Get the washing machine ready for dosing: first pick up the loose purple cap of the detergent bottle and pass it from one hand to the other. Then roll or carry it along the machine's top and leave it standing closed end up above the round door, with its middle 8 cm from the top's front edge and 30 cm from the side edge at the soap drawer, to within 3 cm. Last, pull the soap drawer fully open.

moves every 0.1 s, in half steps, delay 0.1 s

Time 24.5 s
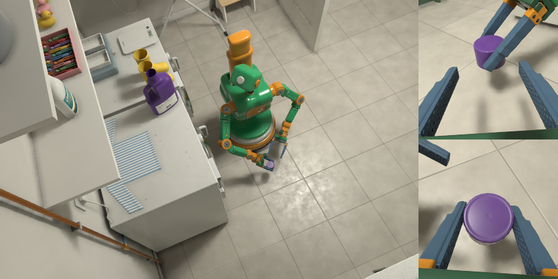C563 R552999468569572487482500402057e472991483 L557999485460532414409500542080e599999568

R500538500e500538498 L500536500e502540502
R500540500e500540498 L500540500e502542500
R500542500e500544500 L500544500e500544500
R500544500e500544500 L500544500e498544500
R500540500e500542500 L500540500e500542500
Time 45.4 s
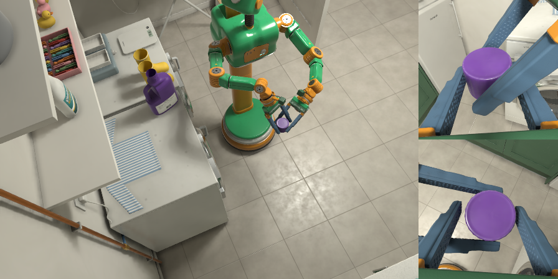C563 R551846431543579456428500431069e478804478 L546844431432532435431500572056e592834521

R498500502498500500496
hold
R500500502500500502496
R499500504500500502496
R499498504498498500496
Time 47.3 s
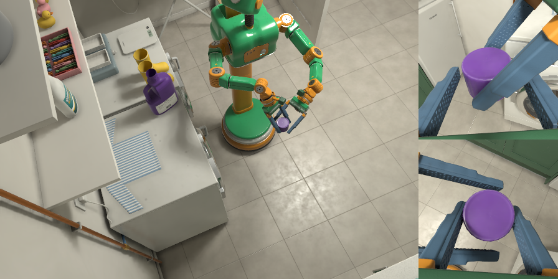C563 R551846431542579456428500431057e478804478 L546844431431532435431500573076e592834520

L528486530
L546478547
L558474559
R491502505500506500500 L567476570502498500500
R473506504500514500500 L572482579502494498500
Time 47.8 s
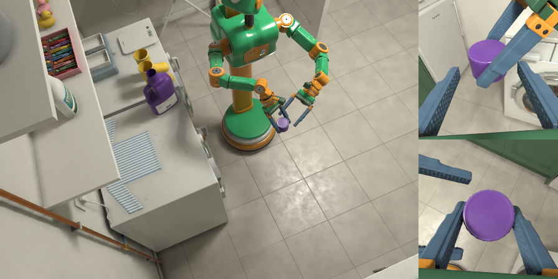C563 R551846431543579456428500431057e478804478 L555840439432533434431500572076e601834528

R457508504500522500500 L571490583505490497500
R443512504500526500500 L569500584505486497500
R435514505500532500500 L565506580507486497500
R426516506502536500500 L559506571507488497500
R423516505502538502500e471492508 L552506564505488497500
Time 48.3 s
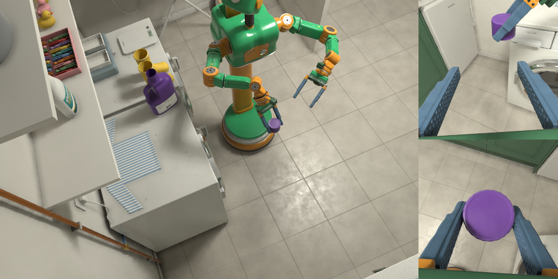C563 R541848431535578448417500444057e470803479 L573838458440535429424500565076e614832552

R421518505502540502500 L544508557505490497500
R423516505502540502500 L537506550505492497500
R423516505502540502500 L533504541505492497500
R421518505502540500500 L522504527
R420518507502538500500 L508502513
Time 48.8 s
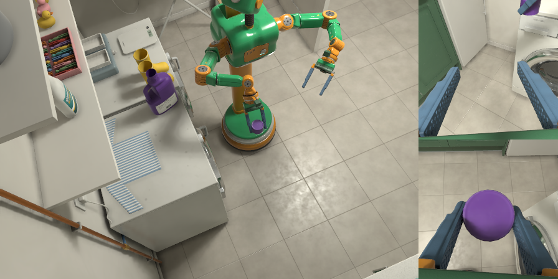C563 R519852432513578439402500480057e461803481 L586840474449540424417500556076e616826570

R420518507502540502500
R420516507502540502500
R422516509502540502500e481502507
R420516509502540502500e483502508
R422516509500540502500 L500500502500498500500
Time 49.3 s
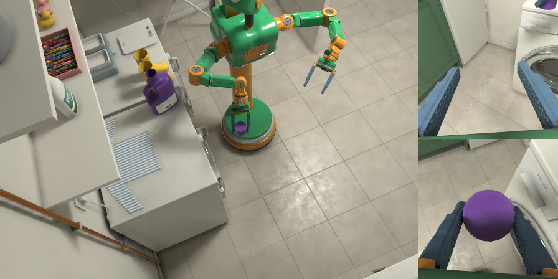C563 R498857434491579439401501515057e454805483 L588840476449541424417500556076e616825572

R422516509500540502500
R420516509502540502500
R422516509502538502500
R422516511500540502500
R424514511500540502500
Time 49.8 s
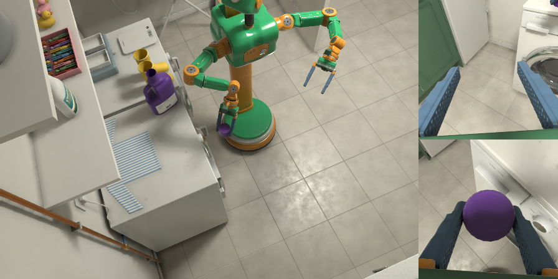C563 R478861436471579446413500549057e447808486 L588840476450541424416500555076e616825572

R424514511500540502500
R422516511500540500500
R424516511500538500500
R423516513500538502500
R423514513500540502500
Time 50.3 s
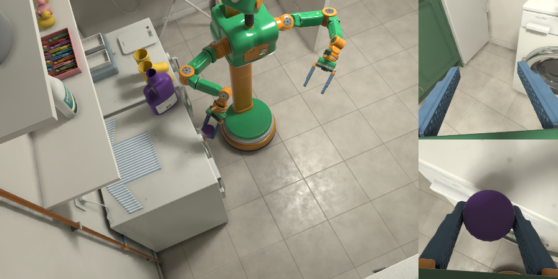C563 R457866438454579460435501576057e442812489 L588840476450541424416500555076e616825572

R426514512500540502500
R425516514502540502500
R425514514500538502500e495500505
R427514514500536502500e495498505
R432512513500536502500e498506502
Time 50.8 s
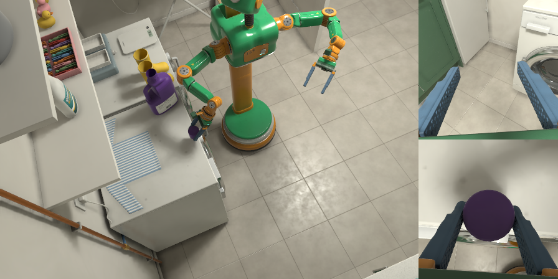C563 R437870441443579480467500594057e438814492 L588840476450541424416500555076e616825572

R440516512500532502500e503508496
R446520511500528502500
R458528508500522502500
R475538507500514502500
R489540505498506500500
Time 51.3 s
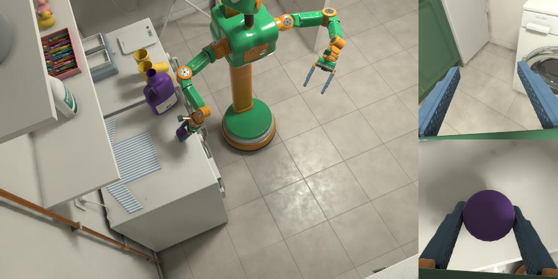C563 R422876444439579497494500600057e439816492 L587840476450541424416500555076e616825572

R495536503
R500524502 L499500504
R502510502500500500500
hold
hold
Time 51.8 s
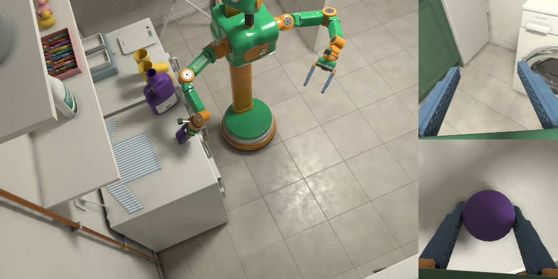C563 R421882445438578498497500600057e440818490 L588840476450541424416500555076e616825572

hold
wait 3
L494500497
hold
L496498499
hold
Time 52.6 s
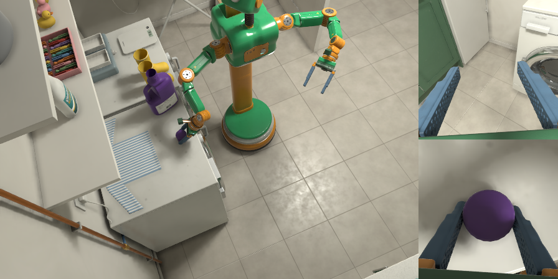C563 R421882445438578498497500600057e440818490 L587840476450541424416500555076e616825571

R498510500500500498515
hold
hold
hold
hold
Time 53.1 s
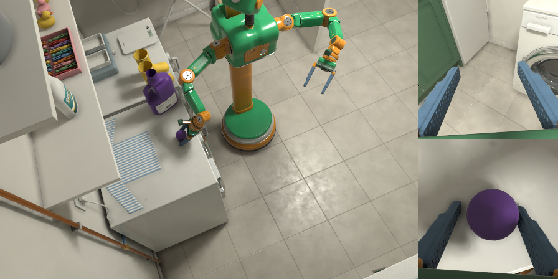C563 R421882444438578498496500600071e440818490 L588840476450541424416500555076e616825572

hold
R497506506 L498500502
R507490507
R521472507
R538450503500498502500
R553440499503490505500 L502500502
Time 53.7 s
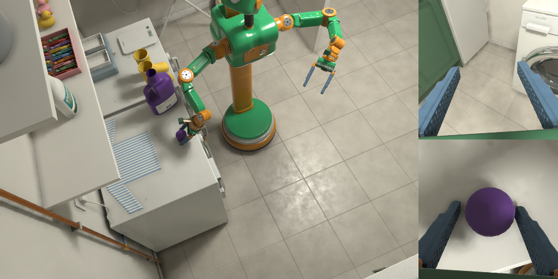C563 R422881444439579498497500600072e440817491 L587840476450541424416500555076e616825572

R561454495509476511500
R562474491513460520500
R556492488517452523500
R550506487519450523500
R548512489519450523500
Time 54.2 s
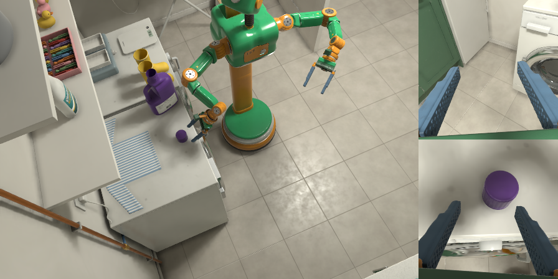C563 R438870442431571487471490595072e446814486 L587840476450541424416500555076e616825572

R548512489519450521500
R546510486519450521500
R544512486519450523500
R544514486519452525500
R543514484519452525496
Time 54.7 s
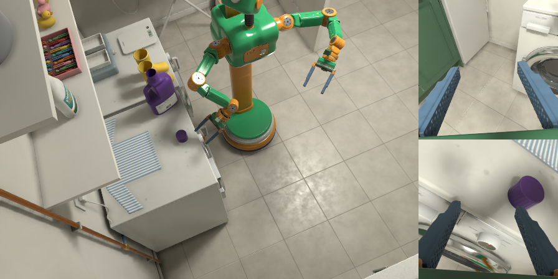C563 R450873438427560467440467573072e454815481 L587840476450541424416500555076e616825572

R539514483519454525500
R536514485520454527496
R533514484520456529496
R529514484520458531496
R525516481520458533496
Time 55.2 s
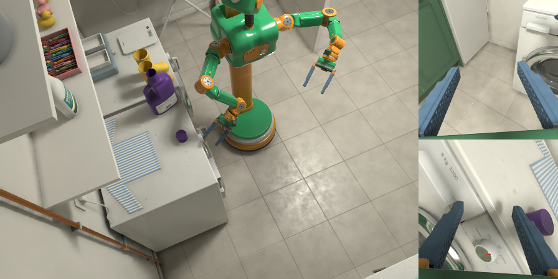C563 R462877433433549445429436530064e463817478 L587840476450541424416500555076e616825572

R521516481519460535496
R515516480519462537496e513518496
R513516482519464537496e510522499
R510514483517468535496e502520500
R508512485514470530496
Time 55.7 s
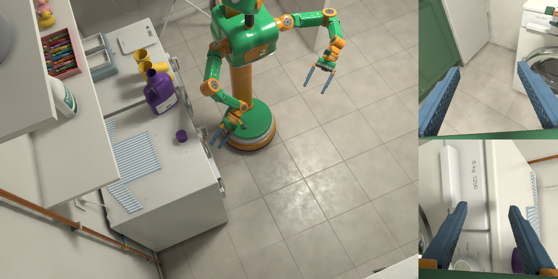C563 R467881427440539430451413494055e468821476 L587840476450541424416500555076e616825572

R508512487512474526496
R508512489511478524500e504512501
R505508491509482520500e498516502
R503506494508484515500
R503504496
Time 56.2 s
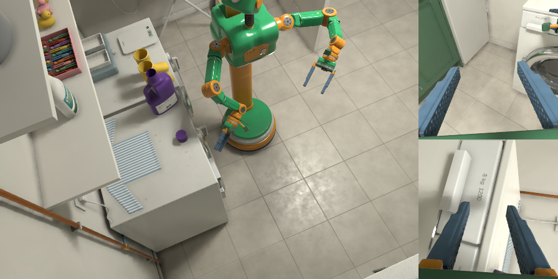C563 R470884423447533422478406475048e469825476 L587840476450541424416500555076e616825572

hold
hold
hold
R498504502e500506500 L498504502e501508496
R498516502e500518500 L497516504e501520496
R498530502e500532500 L497530504e500534498
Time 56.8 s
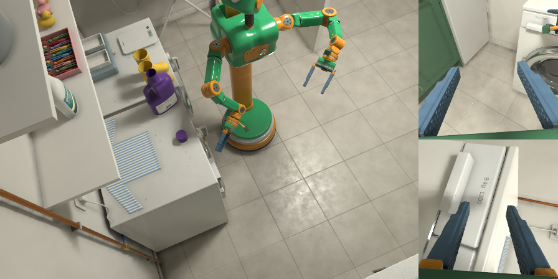C563 R470885423449533420482406472048e469825476 L587840476450541424416500555076e616825572

R500544502e502544500 L500544502e500544498
R500552502e504552501 L500554500e500548498
R500552502e504552501 L500554502e500548498
R500548502e502546500 L497546504e500546498
R498544502e502544500 L497544504e500546498
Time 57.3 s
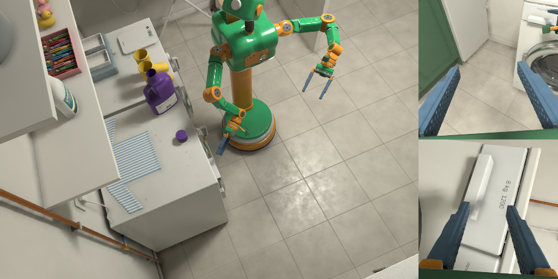C563 R470897423449533420482405473048e469837476 L587852476450541424416500555076e616836572

R498540502e500542500 L500540502e501544496
R500530502e496534499 L500530502e501542494
R500514500 Le501528496
hold
hold
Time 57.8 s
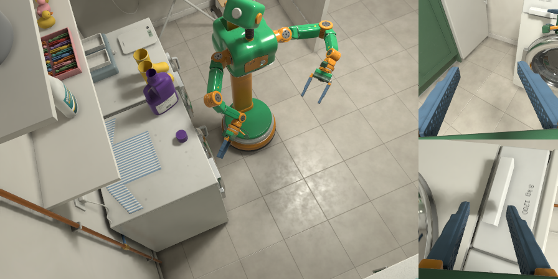C563 R470906423450533420482406472048e469846476 L587861476450541424416500555076e616846572

hold
hold
R491500489
R485498478
R482500471e483506504
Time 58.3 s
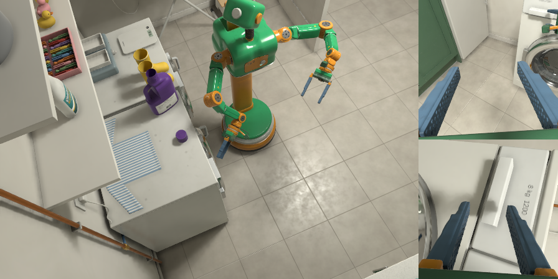C563 R469906422449533420482406473048e468846476 L587861476450541424416500555076e616846572

R480502469e485512504
R480506471
R483508475500498500500
R487508480
R488506484
